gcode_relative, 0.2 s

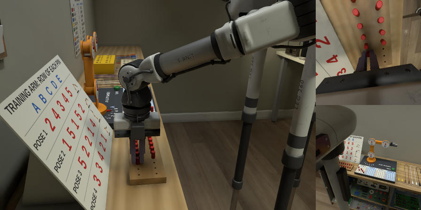R 592 209 37, 0 0 -100, -100 0 0, 10. Camera 610 815 430, -11 -92 -37, -99 11 1

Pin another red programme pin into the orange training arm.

G91 G1 X0.0 Y0.2 Z6.3 A0.0 B0.0 C0.0 S0.0
